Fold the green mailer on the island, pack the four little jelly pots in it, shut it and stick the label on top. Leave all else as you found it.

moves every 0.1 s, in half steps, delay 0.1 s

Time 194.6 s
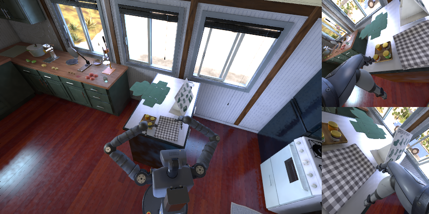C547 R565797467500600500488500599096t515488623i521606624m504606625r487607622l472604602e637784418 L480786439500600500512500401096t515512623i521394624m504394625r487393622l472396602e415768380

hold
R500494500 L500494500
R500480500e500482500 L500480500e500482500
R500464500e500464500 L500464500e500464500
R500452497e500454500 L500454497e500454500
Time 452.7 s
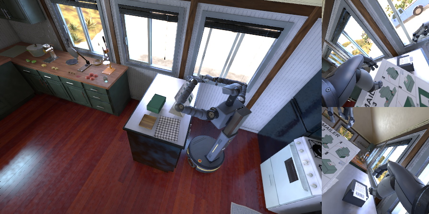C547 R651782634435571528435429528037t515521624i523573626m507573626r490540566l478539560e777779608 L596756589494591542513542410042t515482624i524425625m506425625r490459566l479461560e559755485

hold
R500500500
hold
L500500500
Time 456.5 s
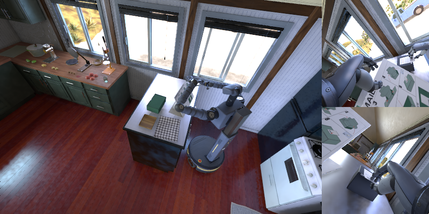C547 R635813649433571524433429524005t515535624i524554626m506555626r490540566l479539560e761796614 L595756588494591542513542410042t515482624i524425625m506425625r490459566l479461560e559755484

R491478502t500507498i499497498m499498498r500500499l500500499
R482450507t501512495i498494497m499495496r500500497l500500497
R478420508t502517494i498491497m499492497
R487404503501502502500t501514495m500493497r500500497l501500497
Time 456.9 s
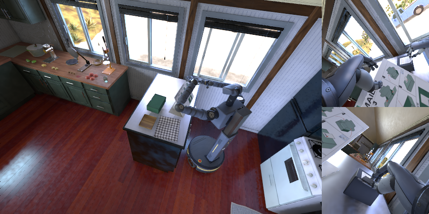C547 R632807650433571524433429524000t515539623i523551625m506552624r490540565l479539559e758792615 L595756588494591542513542410042t515482624i524425625m506425625r490459566l479461560e559755484

R503404495t501512496r500500497l501501497e506430500 Le500500500
R527416476501500504500r500500497e528450492
R547428459501500507500t501513495r500500497l500500498e549474484
R558442448504500507500r500500497l500500498
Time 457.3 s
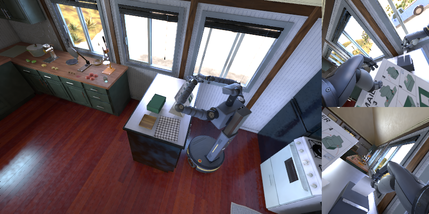C547 R633787648432569525435428524000t515540623i524550625m507551624r490540561l479540555e760778616 L595756588494591542513542410042t515482624i524425625m506425625r490459566l479461560e559755484

R558452442504500507500
R552462447502500506500r500501498l500501498
R541472459501500504500
R523486478
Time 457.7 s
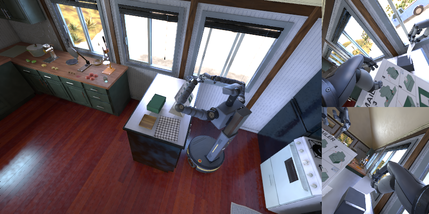C547 R645776637429565527439424522000t515540623i524550625m507551624r490540558l479540553e772778611 L595756588494591542513542410042t515482624i524425625m506425625r490459566l479461560e559756485

R506496492r499501499l500501499
hold
hold
Rr500501499
